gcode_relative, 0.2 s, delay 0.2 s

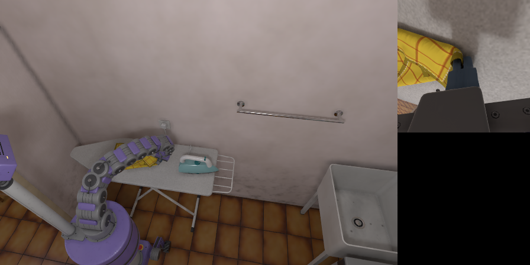R 581 -142 903, 0 42 -91, 1 -91 -42, 2. Base. Camera -303 -653 2419, 61 14 -78, 18 -98 -3

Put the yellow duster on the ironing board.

G91 G1 X0.0 Y0.0 Z0.0 A0.1 B0.1 C0.1 S8.6
